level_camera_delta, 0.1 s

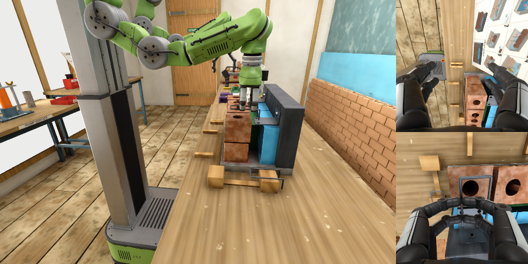R 162 201 633, -1 100 6, 18 -6 98, 0, tips 18 -8 130, 18 7 131, -18 8 131, -18 -8 131. L 151 120 1193, 0 100 0, 98 0 -17, 98, tips 18 57 146, 18 -57 146, -18 -56 147, -18 57 146. Base. Camera 1167, -1 40 92, 100 3 0

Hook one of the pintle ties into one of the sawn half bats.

R500504501503500499500t500504498i500490494m500490494r500511494 L500500500500500500499t500500500i500500500m500500500r500500500 B500500500
